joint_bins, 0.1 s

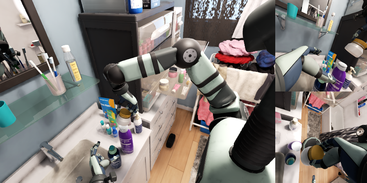R joints 146 -5 32 79 64 -80 106, 470 -95 318, 19 35 -92, -72 -59 -38, 46, tips 15 9 105, 19 69 105, 5 68 106, -9 36 47. L joints 99 57 45 125 -32 14 -37, 478 55 221, 9 -95 -31, -97 -2 -23, 81, tips 12 11 103, 20 -89 104, 6 -90 105, -9 -34 55. Torso joints 834. Camera 170 263 774, 43 -68 -60, -87 -49 -7

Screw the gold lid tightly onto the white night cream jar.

137 125 112 131 122 122 113 97 128 128 128 128 128 128 128 128 128 128 128 128 131 133 126 129 131 123 129 255 128 128 128 128 128 128 128 128 128 128 128 128 128
